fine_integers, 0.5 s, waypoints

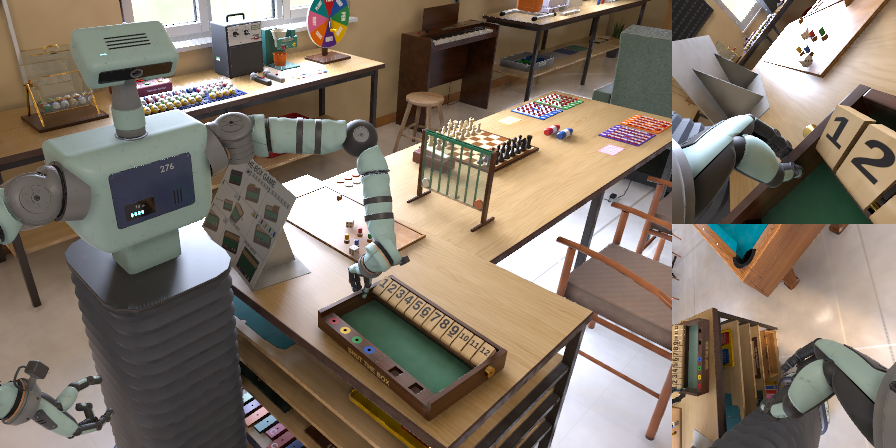R 421 -294 261, -33 91 -27, 52 -6 -85, 28, tips 13 11 104, 13 67 105, 5 37 62. L 303 427 50, 2 0 -100, 100 -6 2, 6, tips 13 -23 105, 19 -41 103, 7 -42 103. Base. Camera 1163 -468 973, -63 59 -50, 68 73 1
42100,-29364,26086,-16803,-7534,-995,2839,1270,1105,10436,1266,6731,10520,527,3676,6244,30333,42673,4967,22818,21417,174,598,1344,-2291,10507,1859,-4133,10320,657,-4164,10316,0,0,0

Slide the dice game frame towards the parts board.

42012,-29327,26132,-16805,-7538,-1004,2855,1287,1118,10437,1265,6713,10518,529,3677,6254,20903,42559,4916,22304,22103,76,0,1717,-5955,8796,1655,-3046,9806,414,-3202,9684,0,8,-4
